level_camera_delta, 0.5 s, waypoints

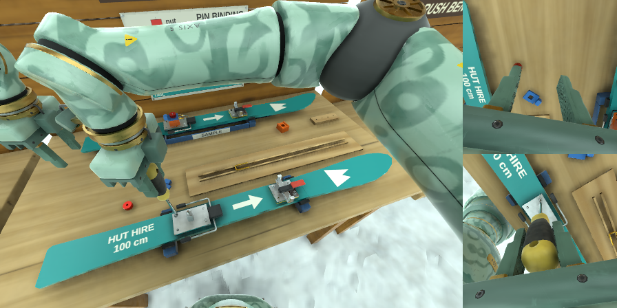R -147 286 180, 1 100 0, 1 0 100, 33. L -391 311 274, -1 100 0, -2 0 100, 46. Base. Head 0 49. Camera 507, 0 75 66, 100 0 0

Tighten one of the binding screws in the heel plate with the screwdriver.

R501499498500365501467 L500500500 B500500500
